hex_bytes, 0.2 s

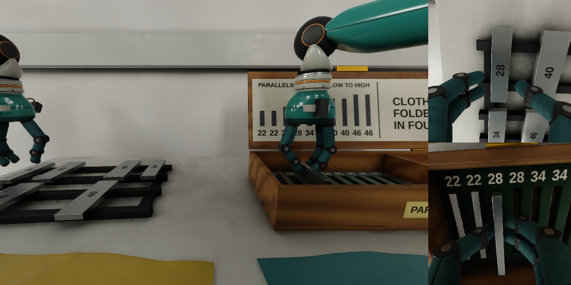R 184 123 343, 1 100 -2, 100 -1 0, 3, tips 0 -12 145, 12 9 146, -12 9 146. L -459 124 406, 1 100 1, 100 -1 7, 40, tips 0 29 145, 12 -28 146, -12 -28 147. Base. Head 0 12. Camera 183, 0 21 98, 100 0 0

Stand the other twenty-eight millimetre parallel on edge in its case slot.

8037F58597EF7F3803FFF80080080080080080080080080080E7FC881800800800AF5800800800800800800800800800800800800800800
